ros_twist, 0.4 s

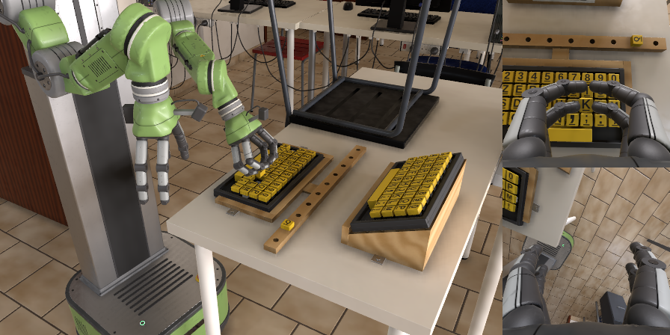R 478 -197 210, 1 2 -100, 57 -82 -1, 126, tips 18 -74 147, 18 74 147, -18 74 147, -18 -74 147. L 457 108 66, 55 8 -83, 15 -99 0, 2, tips 18 11 129, 18 -7 127, -18 -16 131, -18 16 132. Base. Camera 1092 -634 653, -58 63 -51, 75 66 -4

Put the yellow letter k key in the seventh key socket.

right_twist: {linear: {x: 0.001, y: 0.000, z: 0.000}, angular: {x: 0.00, y: 0.00, z: 0.00}}
right_gripper: {position: 0.126}
right_thumb: {thumb_x: 0.000, thumb_y: 0.000, thumb_z: 0.000}
right_index: {index_x: 0.000, index_y: 0.000, index_z: 0.000}
right_middle: {middle_x: 0.000, middle_y: 0.000, middle_z: 0.000}
right_ring: {ring_x: 0.000, ring_y: 0.000, ring_z: 0.000}
left_twist: {linear: {x: -0.004, y: -0.005, z: -0.009}, angular: {x: 0.00, y: 0.00, z: 0.00}}
left_gripper: {position: 0.000}
left_thumb: {thumb_x: 0.000, thumb_y: -0.017, thumb_z: -0.009}
left_index: {index_x: 0.000, index_y: 0.022, index_z: -0.012}
left_middle: {middle_x: 0.000, middle_y: 0.025, middle_z: -0.015}
left_ring: {ring_x: 0.000, ring_y: -0.025, ring_z: -0.014}
cmd_vel: {linear: {x: 0.000, y: 0.000}, angular: {z: 0.000}}
